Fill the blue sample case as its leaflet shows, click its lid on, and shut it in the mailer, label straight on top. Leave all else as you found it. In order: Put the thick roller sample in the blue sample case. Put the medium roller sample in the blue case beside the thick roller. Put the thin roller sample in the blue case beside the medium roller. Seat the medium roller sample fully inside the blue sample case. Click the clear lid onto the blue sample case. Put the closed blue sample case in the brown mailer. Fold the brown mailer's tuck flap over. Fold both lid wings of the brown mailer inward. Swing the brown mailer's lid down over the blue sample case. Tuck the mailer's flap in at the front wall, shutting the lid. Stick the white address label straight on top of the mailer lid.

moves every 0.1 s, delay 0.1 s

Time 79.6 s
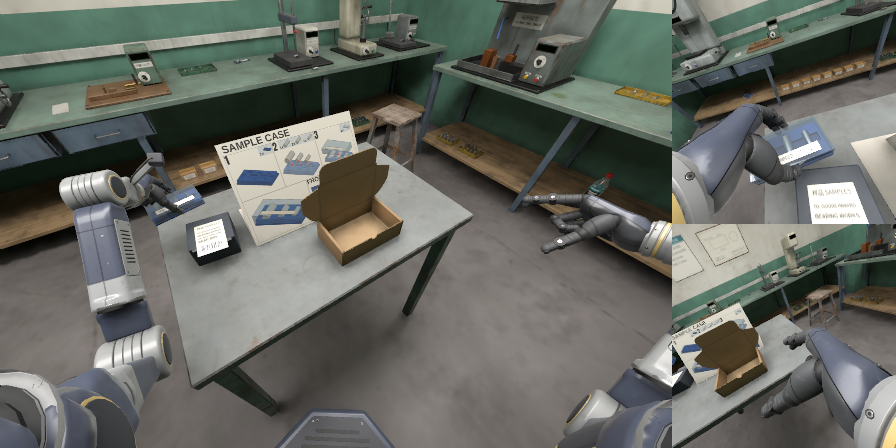C547 R599589334417552520518491598096t515488623i523606624m506606626r490540566l479539560e600618255 L391610374521591535565514425060t516492624i523417626m506416626r490457556l478458551e414618280

L547471467503508499500t503468495i499516498
L551476468503507498500
L554481470503506498500
L557485474503505498500e512507496
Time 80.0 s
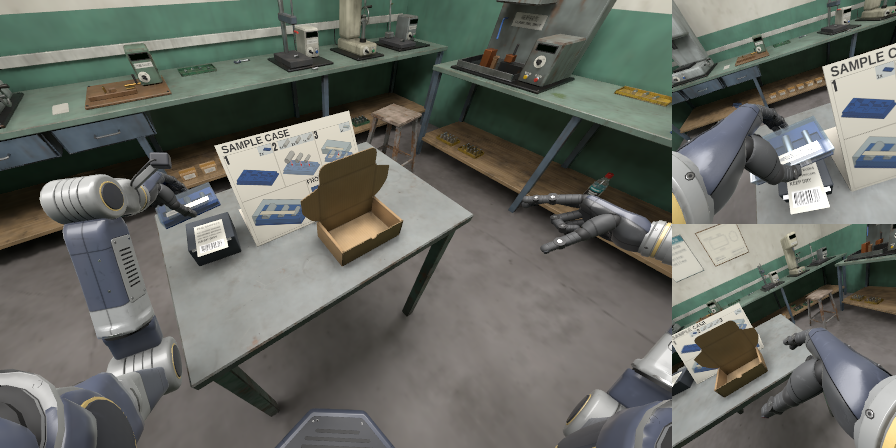C547 R599589334417552520518491598096t515488623i523606624m506606626r490540566l479539560e600618255 L412599360526589537557517419060t516492624i523417625m506417626r490457556l478458551e418622276

L559489478503504498500e513506498
L560493481502504497500e516506501
L562498484501503497500e518505503
L563501488501502497500e518504504
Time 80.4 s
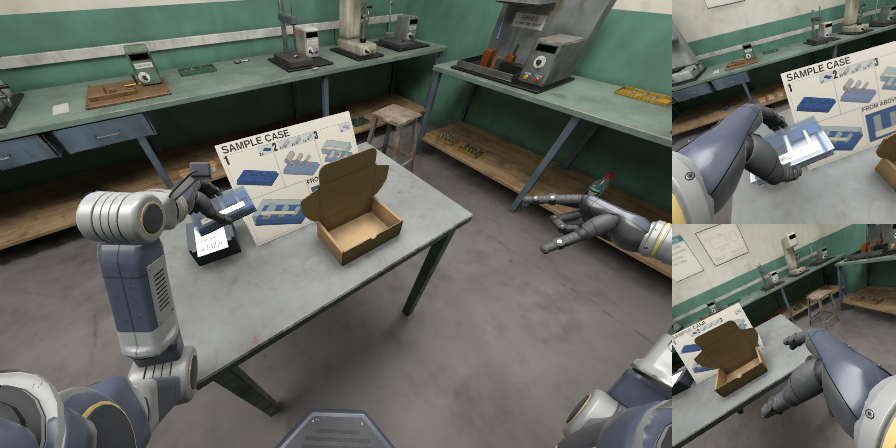C547 R599589334417552520518491598096t515488623i523606624m506606626r490540566l479539560e599618255 L438595351531586540553519417060t516492624i523417625m506417626r490457556l478459551e425626275

L563505493t504468494e519502506
L562509498499500498500e519501510
L561512503498500498500e519498513
L559514508498500499500e519496515
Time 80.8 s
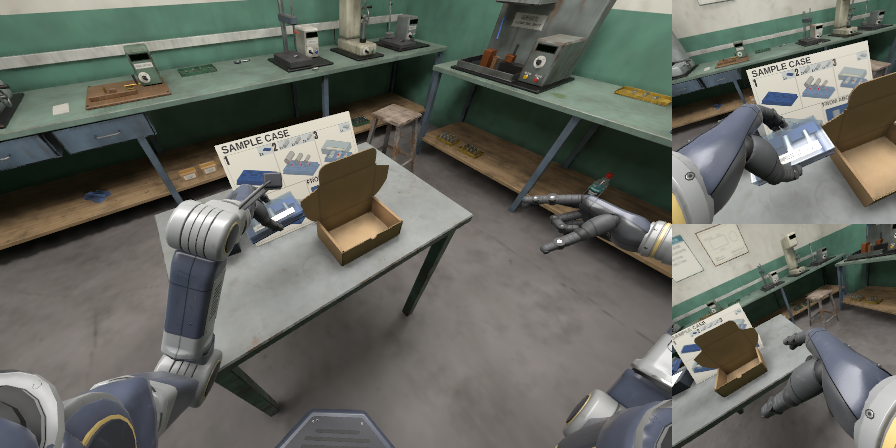C547 R598589334417552520518491598096t515488623i523606624m506606626r490540566l479539560e599618255 L462598349533585540553518417060t517492624i523417625m506417626r490457556l478458551e433627277

L557516513497500499500e520493518
L556519518496499499500e521490521
L552521524494499500500e522486523
L548523529493499501500e524483524
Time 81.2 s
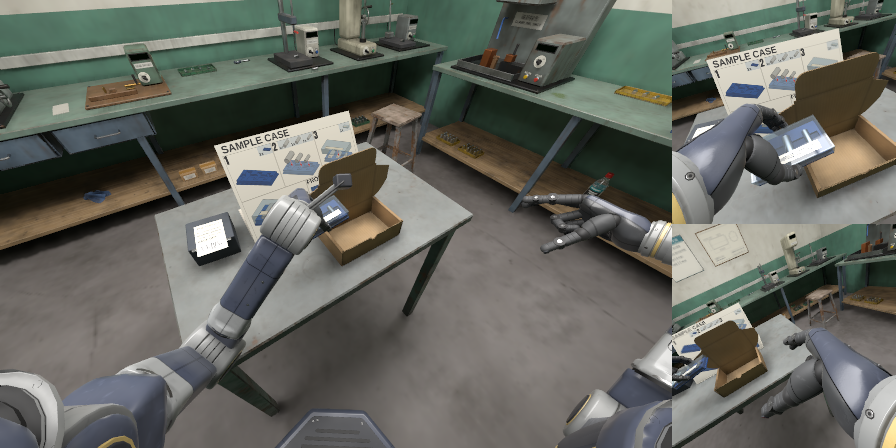C547 R598589334417552520518491598096t515488623i523606624m506606626r490540566l479539560e599618255 L491607356534587535554512417060t518492624i523416625m506417626r490457556l478458551e442624285

L544523533493499501500e525480525
L540523535492499502500e526477524
L533519531493500501500e524478520
L523514523495500500500t501468494e518482514
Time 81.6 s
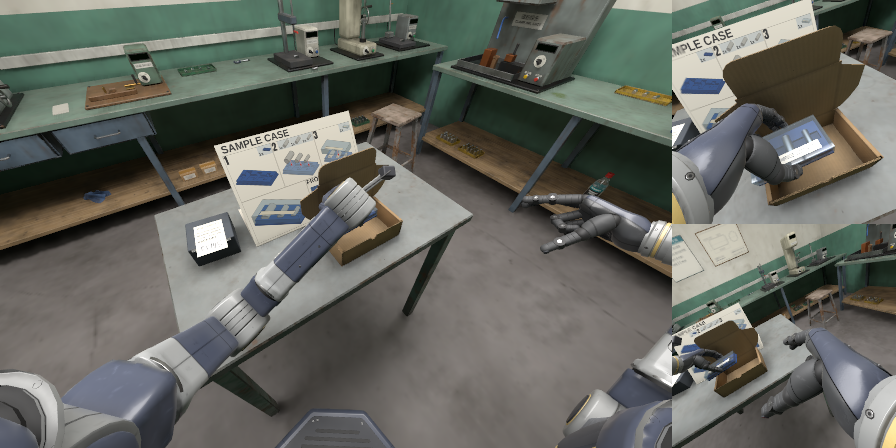C547 R598589334417552520519491598096t515488623i523606624m506606626r490540566l479539560e599618254 L511618370531592524555504416060t518492624i523416625m506417626r490457556l478458551e453615295

L513508514497500500500
L505502507
L500499502500500500500
hold
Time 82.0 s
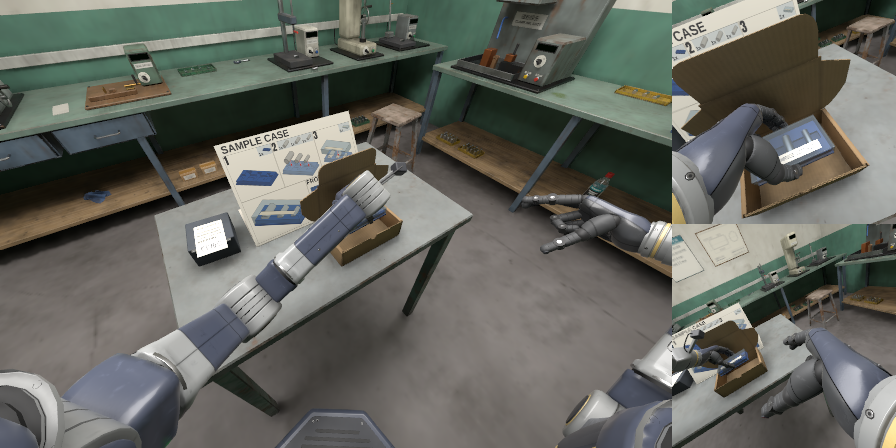C547 R598589334417552520518491598096t515488623i523606624m506606626r490540566l479539560e599618254 L516622376530593521555501416060t517492624i523416625m506417626r490457556l478458551e459610299

hold
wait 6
L498498498
hold
Lt500468494
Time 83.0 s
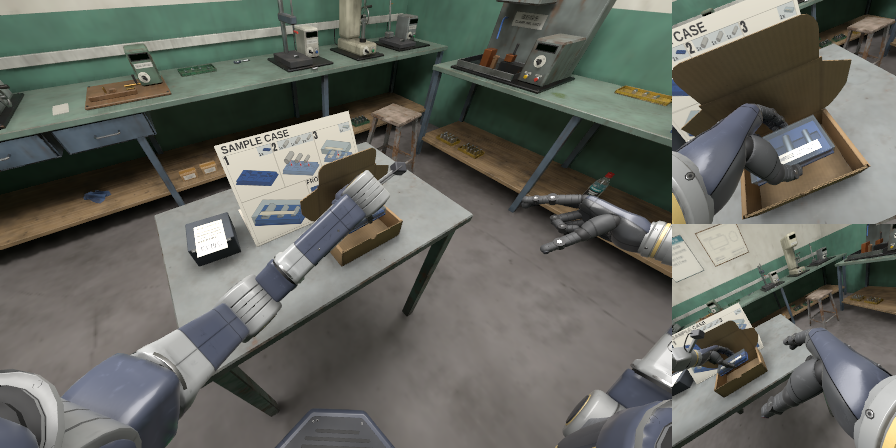C547 R598589334417552520518491598096t515488623i523606624m506606626r490540566l479539560e599618254 L516622376530593521555501416060t517492624i523416625m506417626r490457556l478458551e459610300

L499498499
L499500499
L500509499500501499500
L500521498499502499500
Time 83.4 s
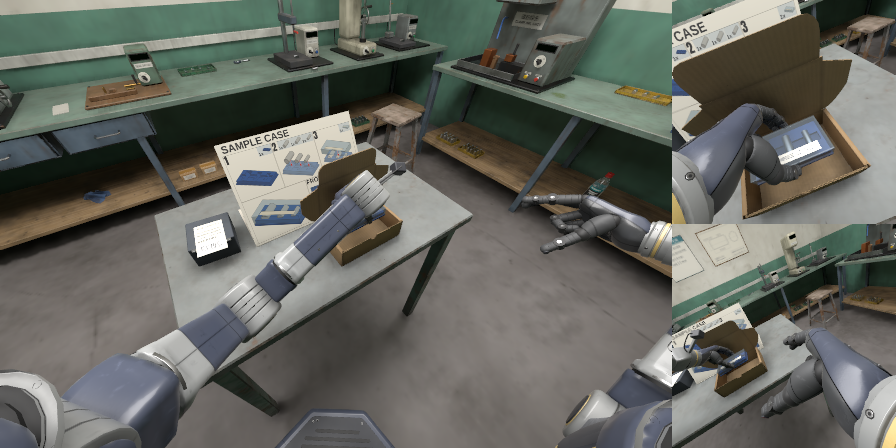C547 R598589334417552520518491598096t515488623i523606624m506606626r490540566l479539560e599618254 L516622376530593521555501416060t516491624i523416625m506417626r490457556l478458551e459610299

L499529498
L499531499500501500500
L499526499
L499520499t503468495m500515496
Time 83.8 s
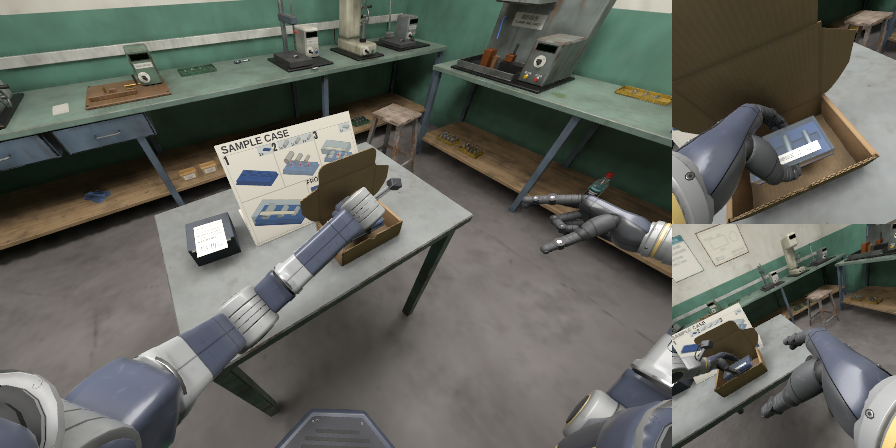C547 R598589334417552520518491598096t515488623i523606624m506606626r490540566l479539560e599618254 L516634376531593519553500415060t516491624i523416625m506417626r490457556l478458551e457614296

L499514499
L499510498
L499504498
hold
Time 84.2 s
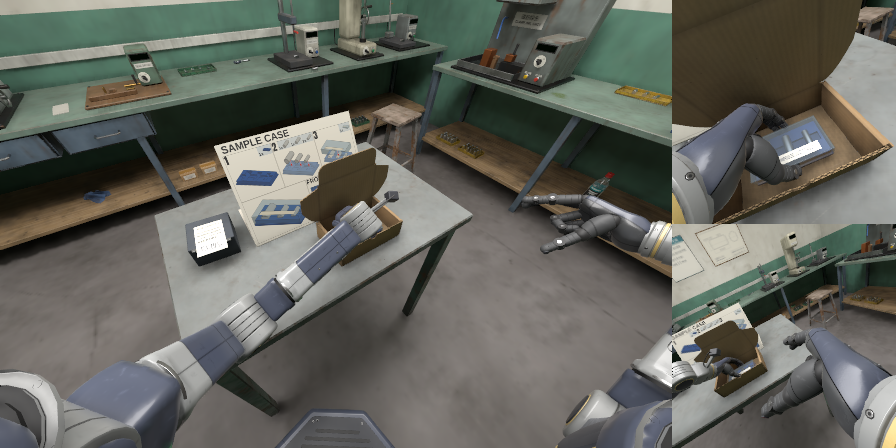C547 R598589334417552520518491598096t515488623i523606624m506606626r490540566l479539560e599618254 L516642376531593519553500415060t516492624i523417625m506417625r490457556l478458551e457617293

hold
hold
L499499499t502475497i499512499m500511498
Lt501492500i500504500m500504500
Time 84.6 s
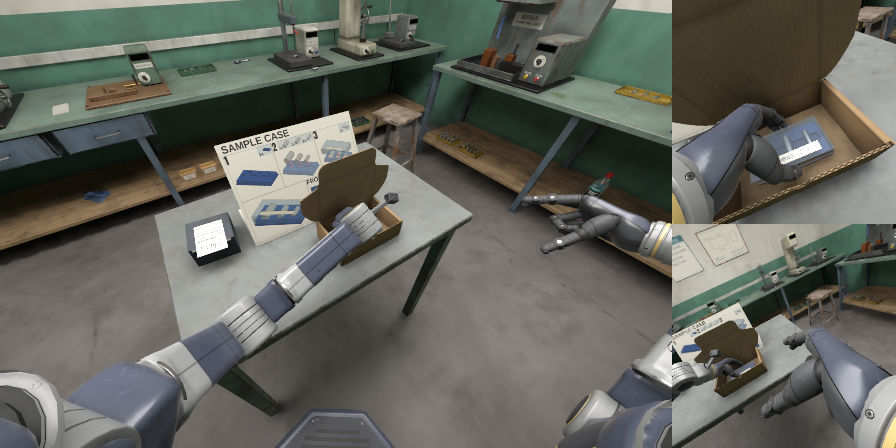C547 R598589334417552520518491598096t515488623i523606624m506606626r490540566l479539560e599618254 L516643376531593519553500415060t516492625i523417625m506417625r490457556l478458551e457617293

Lt500501500i500499500m500499500
L499498499t500502500i500498500m500498500
Lt500502500i500496500m500497500
Lt500503500i500495500m500496500
Lt500508500i500492500m500492500r500502504l500500503
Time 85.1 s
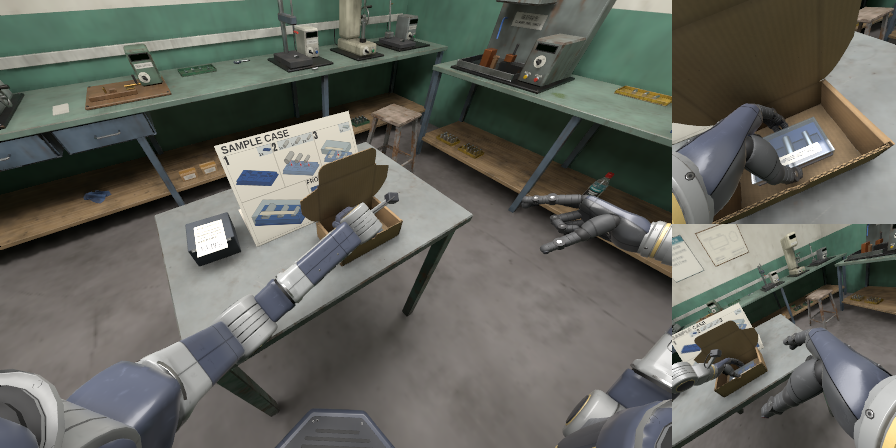C547 R598589334417552520518491598096t515488623i523606624m506606626r490540566l479539560e599618255 L517642376531593520553500415066t516495625i524414625m506415626r490457556l478458551e457617293

Lt499505500r500501504l500501503
Lt499502500i500497500r500502507l501502506
Lr500501504l500501504
Lr500500503
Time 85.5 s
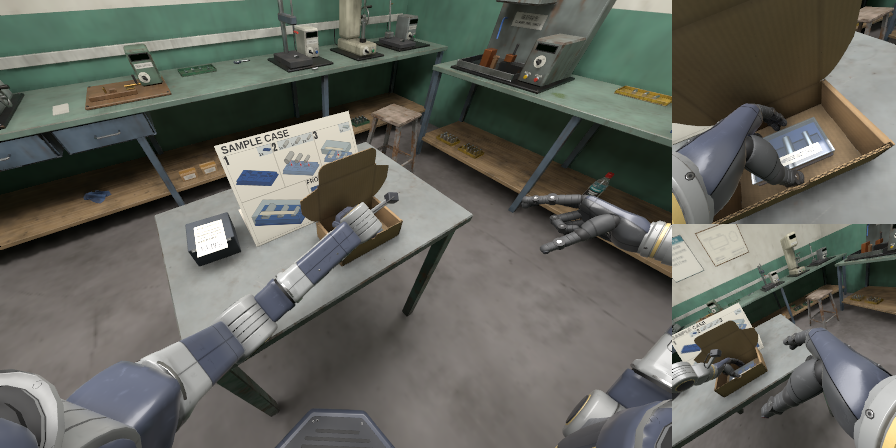C547 R598589334417552520518491598096t515488623i523606624m506606626r490540566l479539560e599618255 L516642376531593519553500415079t516501625i524407626m506407626r490459560l478460554e457617293

Lr500500502l500500502
hold
Lr500500502
Lr500500502l500500501
R498499499t500508501i500496501m500496499 L499498499
R493499499t500516501i500488501m500488499 L499488499r500501501
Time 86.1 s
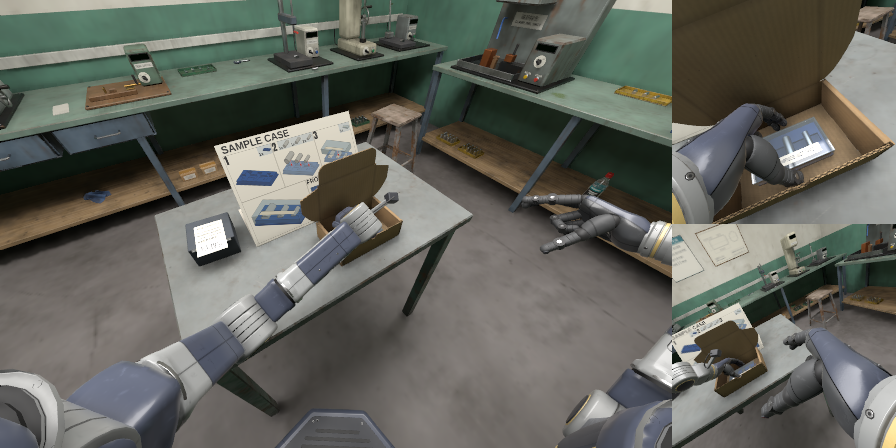C547 R598589334417552520518491598096t515488623i523605624m506606626r490540566l479539560e599618255 L516642376531593519553500415079t515500625i524407626m506407626r490459565l478460559e457617293

R486498500501499500500t500515501i500487501m500489500 L499477499l501501501
R482497500501498500500t500512500i500489500m500487500 L498467498e500490511
R479497500501498499500t500513500i500490500m500488500 L496461496501501499500t500497500i500504500m500504500
R476497501501498499500t500514500i500490500m500488500 L488461488501503497500t500489500i500511500m500512500
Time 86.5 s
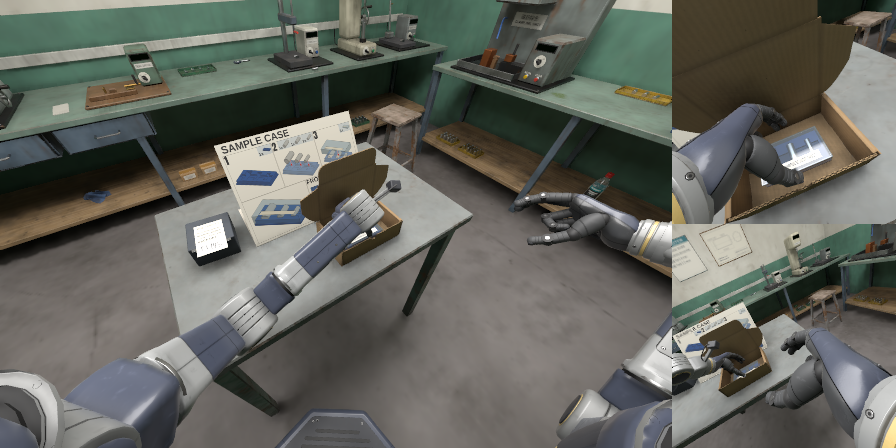C547 R593588334416551519517491598070t515506624i523590626m506591625r490540566l479539560e597619255 L516631376531593520553500415078t515500625i524407626m506407626r490460566l479461560e457614296

R473497501501498500500t500514500i500490500m500488500 L479464478501506494500t500489500i500511500
R469496501501497500500t500510500i500489500m500488500 L469469469502509491500t500489500i500511500m500512500
R466496501502497500500t500508500i500489500m500488500 L462473464503511489500t500490500i500512500m500512500
R466496501502497500500t500502500m500495500 L458476465504512488500t499490500i500512500m500512500
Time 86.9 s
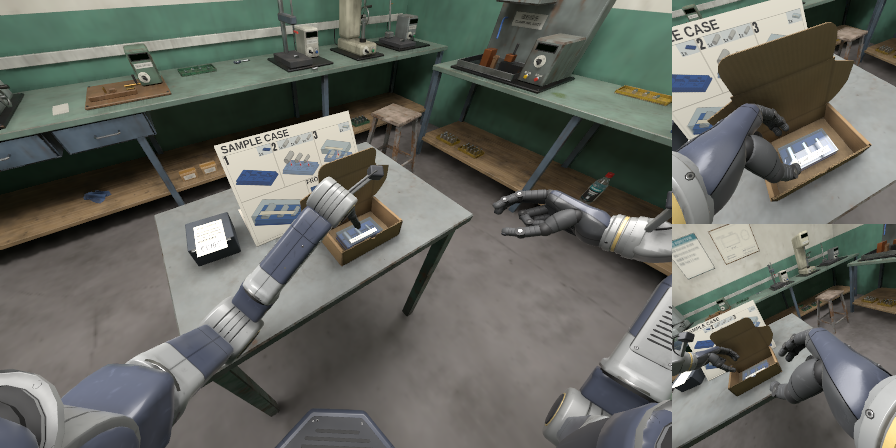C547 R580587335416552517513489599040t515521625i523577626m506576625r490540566l479539560e594622256 L506616365543588519544498410052t516488625i524420626m506421626r490460566l479461560e450618293

R466496501502497499500t500502500i500494500m500495500 L456476468505513487500t500491500i500506500m500506500
R467496501502497499500t500503499i500497499m500498499l500500499 L454476469505514487500t500499500
R467496501502497500500t501512497i500493498m500493498r500501498l500500498e494503502 L453476470506514486500t500494499i500505499m500505498r500500499l500500499e479514467
R468497501501497500500t500504499i500497499m500498499r500501500l501500500 L454475470508515485500t500497500i500503500m500502500r499500500l500499500
